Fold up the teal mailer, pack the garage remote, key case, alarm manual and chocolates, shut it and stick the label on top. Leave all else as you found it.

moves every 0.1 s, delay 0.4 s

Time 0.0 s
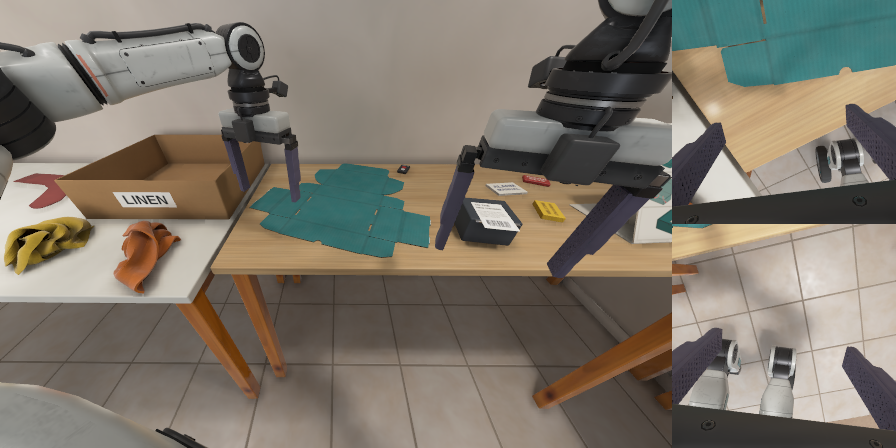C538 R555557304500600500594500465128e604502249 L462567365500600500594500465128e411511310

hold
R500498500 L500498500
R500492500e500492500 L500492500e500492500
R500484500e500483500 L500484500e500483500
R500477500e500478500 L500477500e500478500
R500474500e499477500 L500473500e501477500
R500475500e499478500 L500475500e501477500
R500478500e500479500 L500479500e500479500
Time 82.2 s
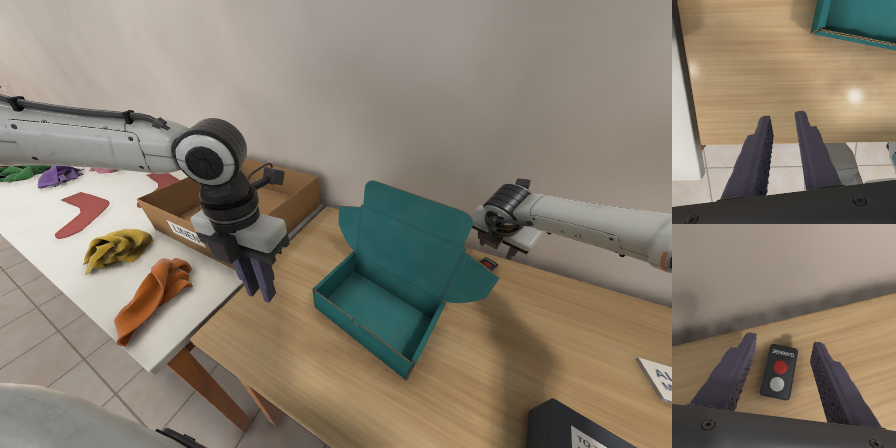C538 R613611364548579538562500422058e596535268 L466591313500600500594500465024e393513298

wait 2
R500500500
hold
R498507499500501500500
R496519496500502500500
R495528495500503500500
R496530496
R498526498
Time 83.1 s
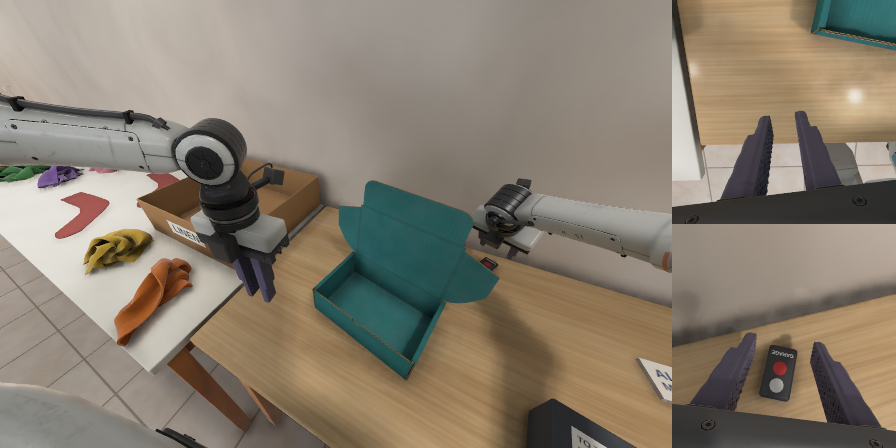C538 R614611364548579539562500422058e596535268 L466591313500600500594500465024e393513298

R499518499
R500509500
R500503500
hold
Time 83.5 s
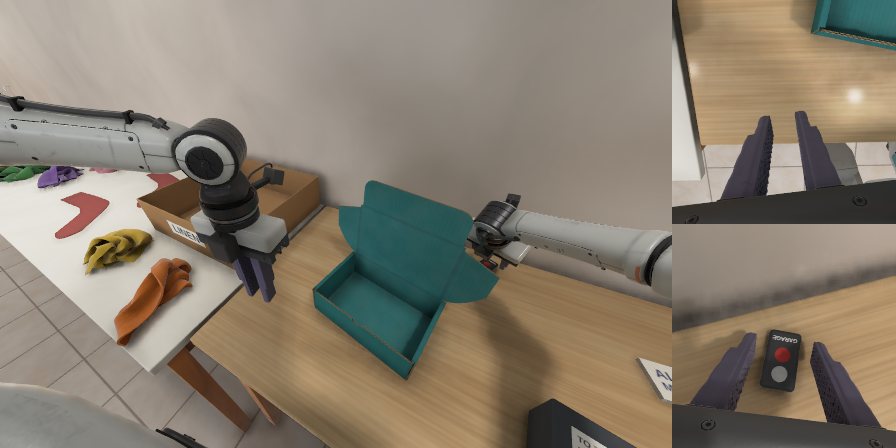C538 R612622362549579537560500420058e594542270 L466591313500600500594500465024e393513298

R500500500500500500479
hold
hold
hold
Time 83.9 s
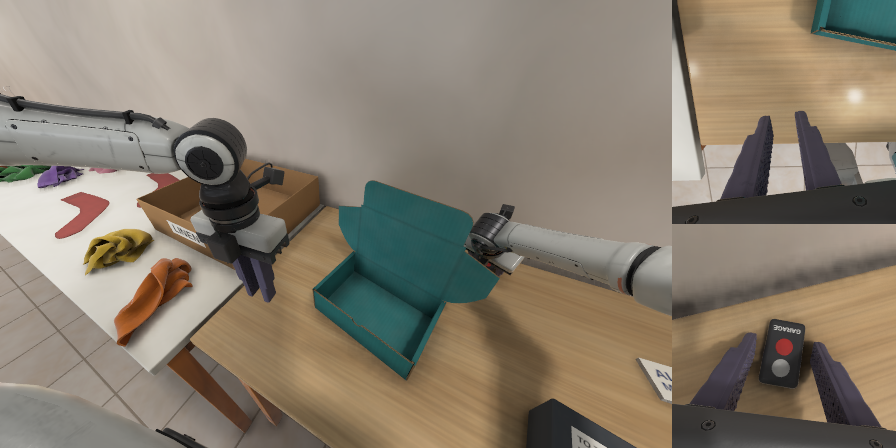C538 R612626362549579537560500420058e593543270 L466591313500600500594500465024e393513298

hold
R500500500500500500496
hold
hold
R500499500
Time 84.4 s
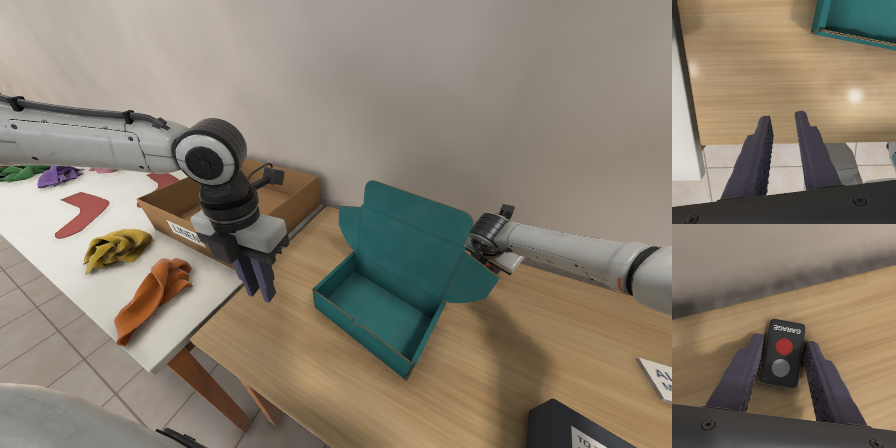C538 R612626362549579537560500420039e593543270 L466591313500600500594500465024e393513298

R500493500
R500485500
R500473500
R500466500
R500476500
hold
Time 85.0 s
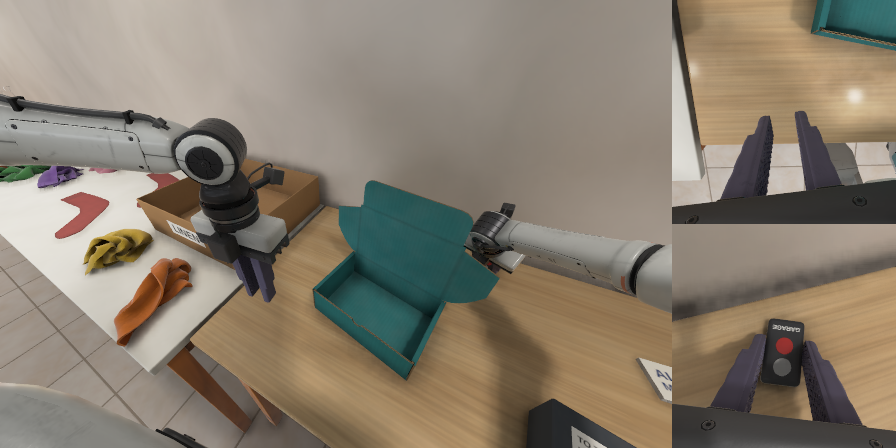C538 R612622362549579537560500420039e594541270 L466591313500600500594500465024e393513298

R500500500
hold
R500496500
R500477500500499500500
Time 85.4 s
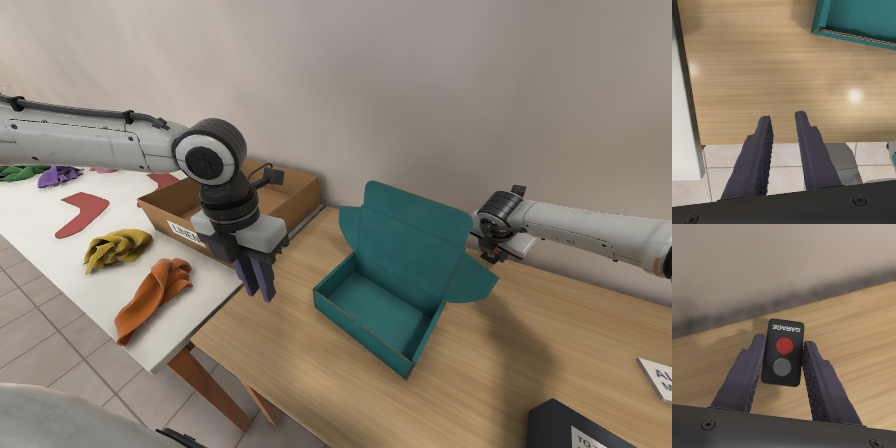C538 R612613362549579537560500420039e596536268 L466591313500600500594500465024e393513298

R500458499500498500500
R498451492500498500500
R495456482499498500500e514467482
R491471468499498500500
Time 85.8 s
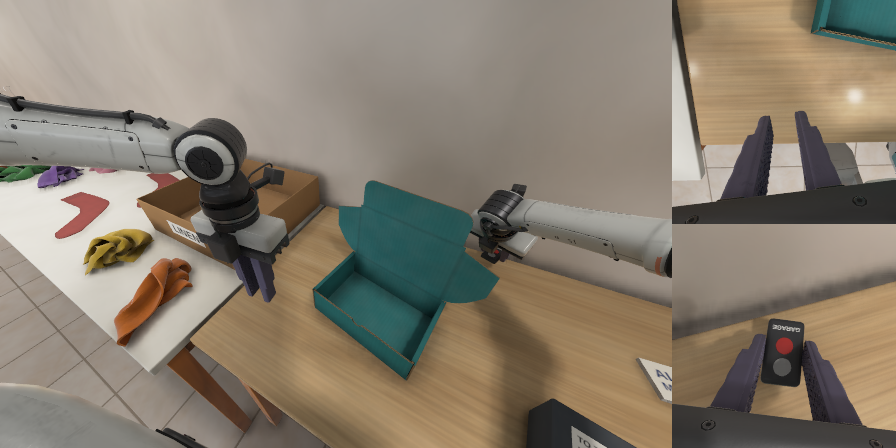C538 R612610362549579537560500420039e596533268 L466591313500600500594500465024e393513298

R487487456499498500500
R486497450500498500500
R486500449499498501500
R485501449499498501500
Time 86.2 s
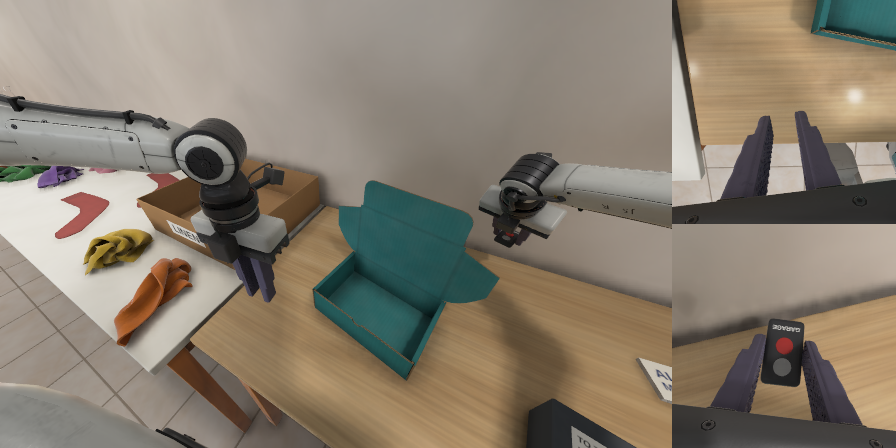C538 R609591352548578539564500423039e603520260 L466591313500600500594500465024e393513298

R485501449499498500500
R485502448499498500500e514492474
R485502448e512494476
R486501449499499500500e511495476
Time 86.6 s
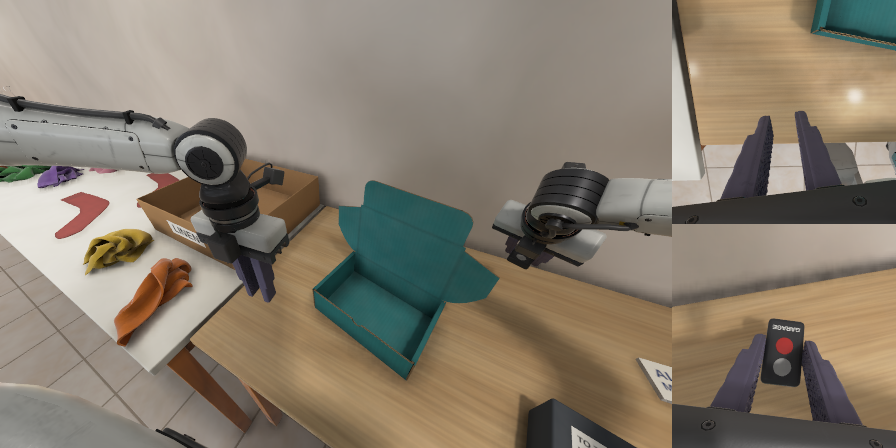C538 R603590333546579541566501425039e614514247 L466591313500600500594500465024e393513298

R484501451499498500500e509496479
R477501456499498500500e503496490
R468501465499498500500e494493506
R459501487499498500500e481491528
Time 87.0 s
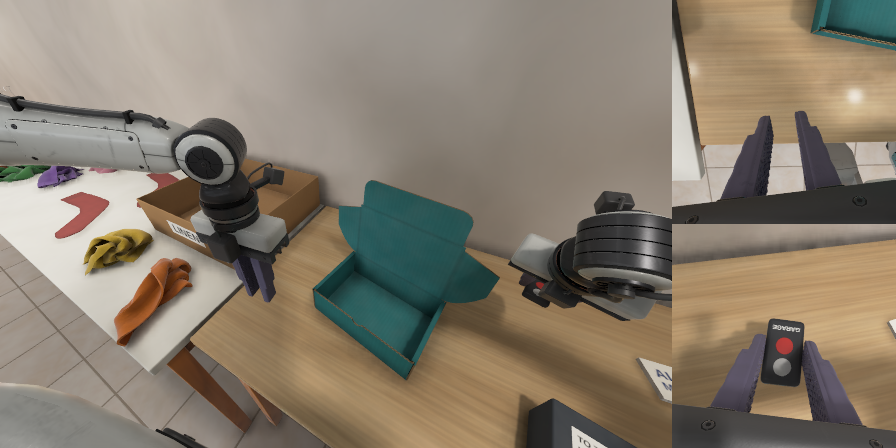C538 R597590311545578543569500427039e620511235 L466591313500600500594500465024e393513298

R453501509499498500500e469491544
R450502520499498501500e462492547
R451501523500498501500e461496542
R452501523500497501500
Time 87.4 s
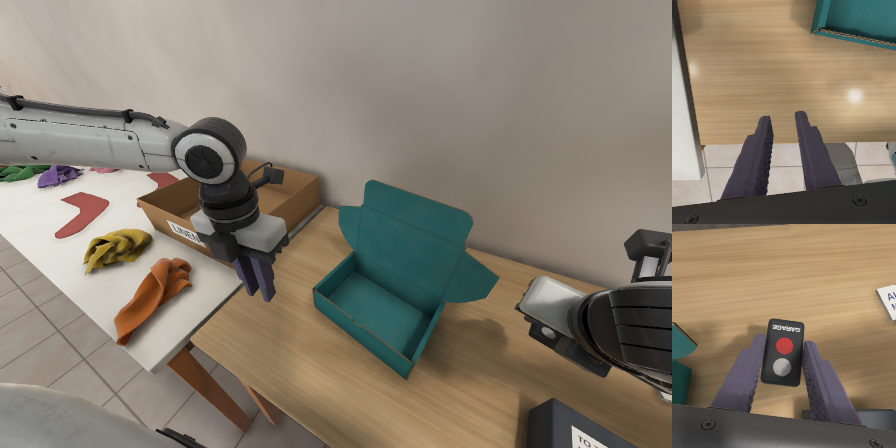C537 R584590297544578544571500430039e617509238 L466590313500600500594500465024e393513299

R452501524500497501500
R452500524501497500500
R454503522501497500500
R462515518501497500500
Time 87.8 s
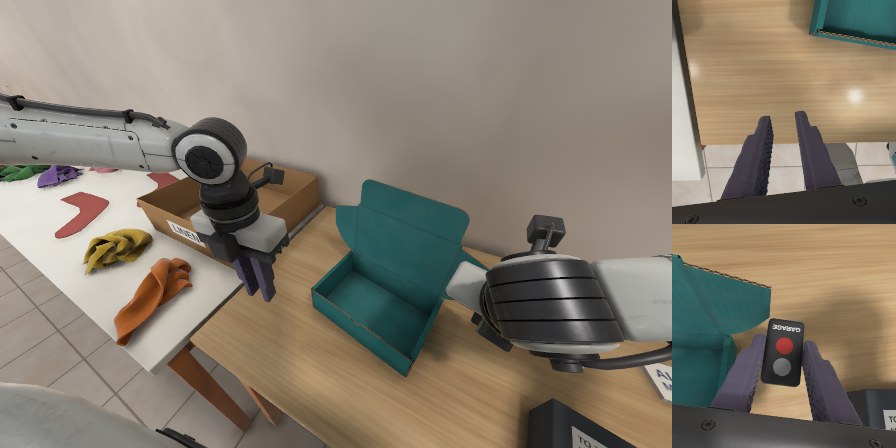C538 R563590306542579545573499432039e600507257 L466591313500600500594500465024e393513298

R472530514500497501500
R485542508500497501500
R496550503
R501553500
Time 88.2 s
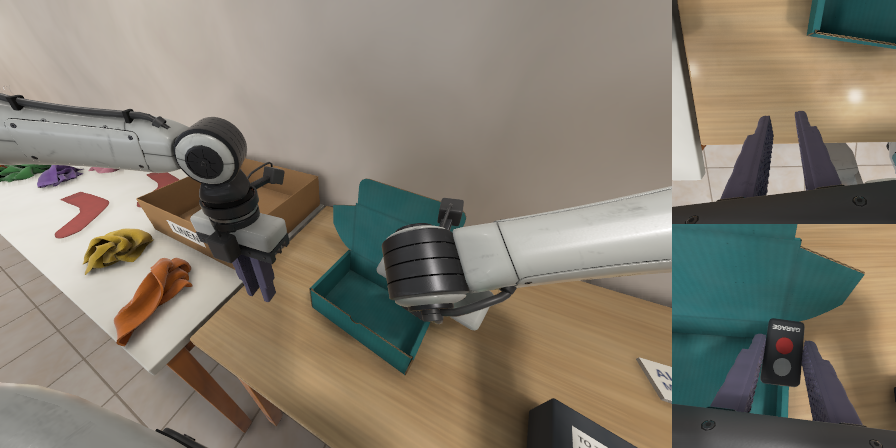C538 R543593316541579546576499434039e583510269 L466591313500600500594500465024e393513298

R501550499
R500534499
R500517500
R500508500
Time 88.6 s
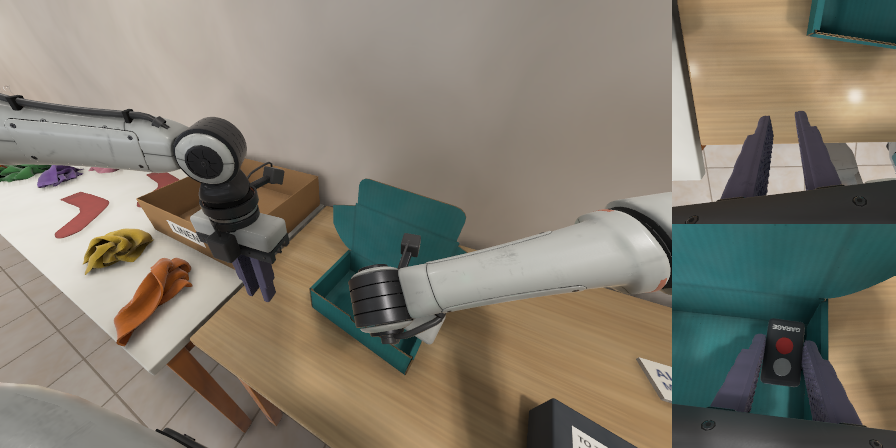C538 R539616318539579547577500436039e577522275 L466591313500600500594500465024e393513298

R500507499500500500510
R500504500
hold
hold
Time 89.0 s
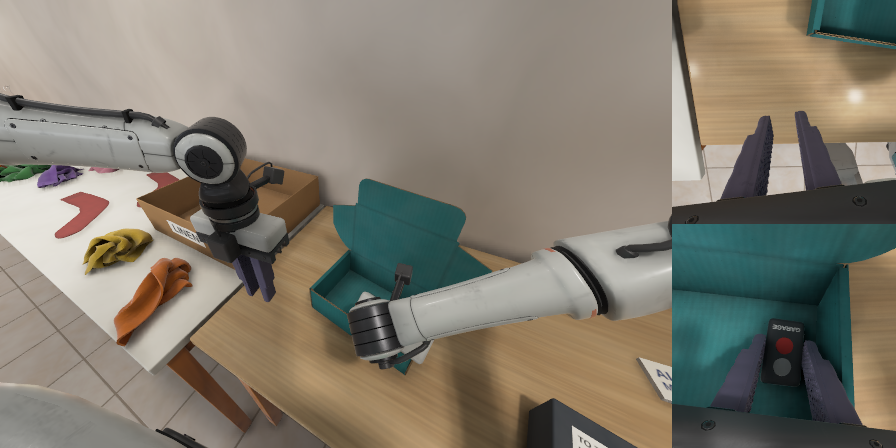C538 R539624318539579547577500436039e575529277 L466591313500600500594500465024e393513298

hold
hold
hold
hold
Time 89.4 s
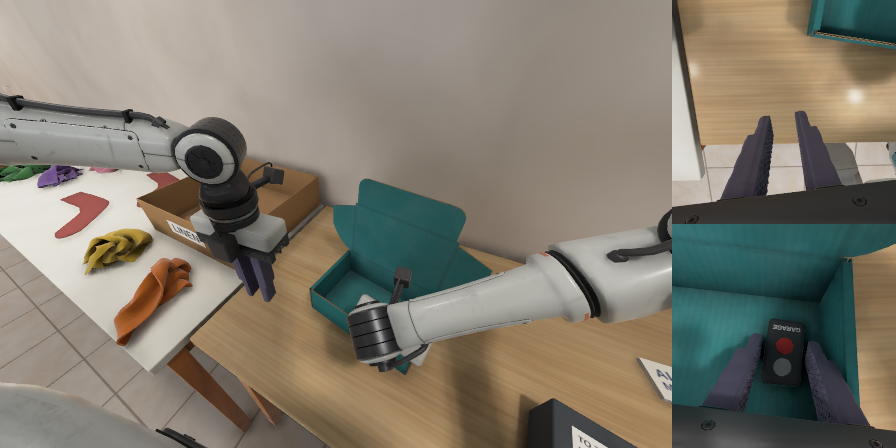C538 R539625318539579547577500436049e575530277 L466591313500600500594500465024e393513298

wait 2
R500478500
R500456500
R500446500500502501500
R503451498499504502540
R518467489499508504540
R535484479498511506540
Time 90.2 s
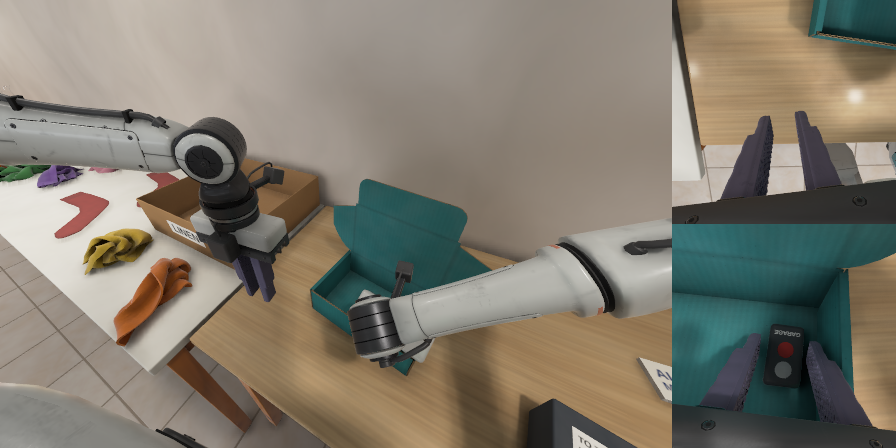C538 R539613318539579547577500436049e577524275 L466591313500600500594500465024e393513298

R544495474498512507540e544491475
R546499473498512507536
R545501473498512506500
R545501473498512506500
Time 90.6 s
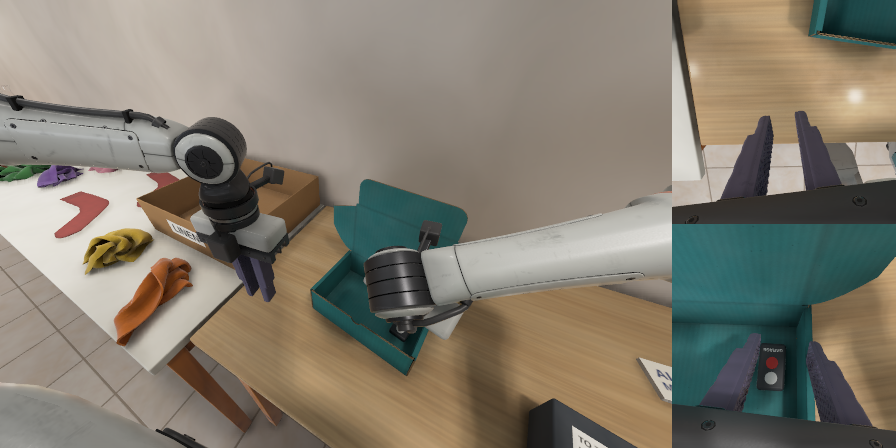C538 R547600313539582542570504429057e588514268 L466591313500600500594500465024e393513298

R546500473498512506500
R545500472497512506500
R545500472497513507500
R545500473498513507500e531508446
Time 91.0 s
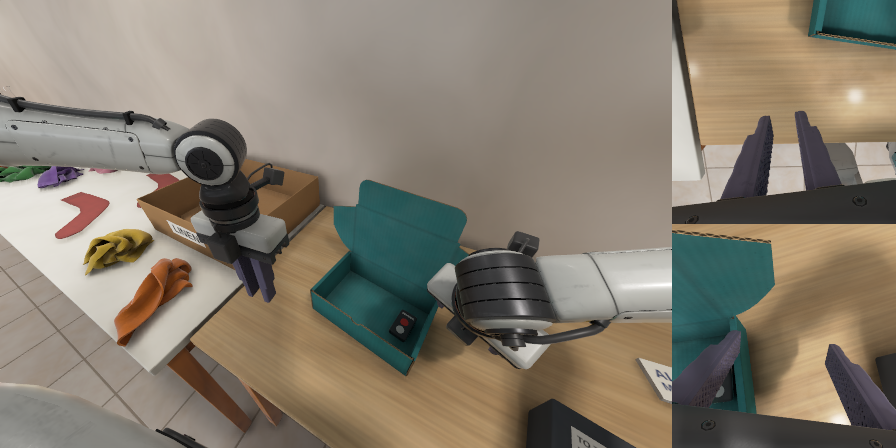C538 R569601300536587532554509416093e607514254 L466591313500600500594500465024e393513298

R546500474498512506500e526510444
R546500475498512506500e521514444
R548500480498512506500
R550500487498512506500
